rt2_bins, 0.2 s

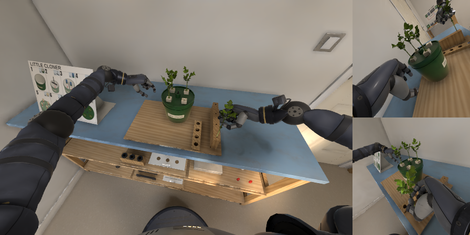R 427 -208 177, -18 74 -65, 97 24 0, 0, tips 18 37 106, 19 52 108, 7 44 67, -10 41 60, -22 40 55. L 696 93 149, 7 -45 -89, -15 88 -45, 22, tips 15 -21 124, 15 -73 125, 6 -43 74, -10 -40 66, -21 -39 59. Camera 129 -6 563, 67 -5 -74, -8 -100 0

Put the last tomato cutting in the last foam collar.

0 132 131 157 129 128 123 255 128 128 128 128 128 128 128 128 128 128 128 128 128 128 128 128 128 128 128 128 128 198 128 128 128 128 128 128 128 128 128 128 128 128 128 128 128
